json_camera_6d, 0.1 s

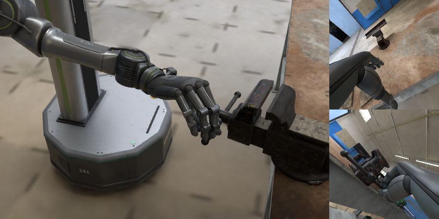R 98 44 882, 46 88 -11, 54 -38 -75, 4, tips 18 43 148, 25 63 149, 5 66 149, -15 64 145, -33 63 130. L 502 -592 1452, 1 75 67, -96 -17 20, 114, tips 18 13 147, 25 -124 148, 5 -124 149, -15 -125 145, -33 -123 122. Camera 1521, -1 -75 -66
{"right": {"position": [0.098, 0.044, 0.882], "rotation": [0.702, -0.285, 0.653, 0.542, -0.382, -0.749], "gripper": 0.004, "thumb": [0.018, 0.043, 0.148], "index": [0.025, 0.063, 0.149], "middle": [0.005, 0.066, 0.149], "ring": [-0.015, 0.064, 0.145], "little": [-0.033, 0.063, 0.130]}, "left": {"position": [0.502, -0.592, 1.452], "rotation": [-0.267, 0.643, -0.718, -0.964, -0.171, 0.204], "gripper": 0.114, "thumb": [0.018, 0.013, 0.147], "index": [0.025, -0.124, 0.148], "middle": [0.005, -0.124, 0.149], "ring": [-0.015, -0.125, 0.145], "little": [-0.033, -0.123, 0.122]}}

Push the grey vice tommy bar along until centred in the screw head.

{"right": {"position": [0.098, 0.042, 0.883], "rotation": [0.702, -0.289, 0.650, 0.539, -0.380, -0.751], "gripper": 0.000, "thumb": [0.018, 0.045, 0.148], "index": [0.025, 0.063, 0.149], "middle": [0.005, 0.066, 0.149], "ring": [-0.015, 0.064, 0.145], "little": [-0.033, 0.063, 0.130]}, "left": {"position": [0.502, -0.592, 1.452], "rotation": [-0.267, 0.642, -0.719, -0.964, -0.171, 0.205], "gripper": 0.114, "thumb": [0.018, 0.013, 0.147], "index": [0.025, -0.124, 0.148], "middle": [0.005, -0.124, 0.149], "ring": [-0.015, -0.125, 0.145], "little": [-0.033, -0.123, 0.122]}}
